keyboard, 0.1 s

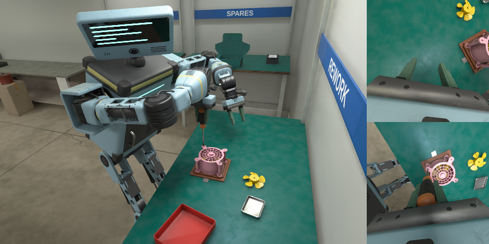R 53 526 954, -1 100 -4, 86 -1 -51, 30. L 252 625 1105, 22 87 -43, -89 0 -46, 55. Base. Camera 751, -3 49 87, 100 6 0

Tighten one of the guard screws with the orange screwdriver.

R> w1 e12 x30
